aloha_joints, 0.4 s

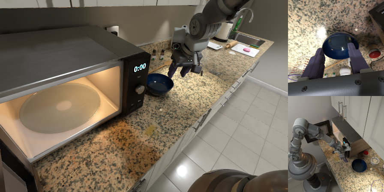R joints -17 23 1 119 -10 19 11, 496 141 208, 33 6 -94, -28 96 -4, 50. Torso joints 261. Camera -31 318 509, 76 -8 -64, 0 -99 13
[-0.295, 0.394, 0.026, 2.076, -0.175, 0.340, 0.186, 0.53, 0.261]

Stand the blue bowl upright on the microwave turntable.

[-0.177, 0.506, 0.013, 2.190, -0.381, -0.222, -0.076, 0.53, 0.261]
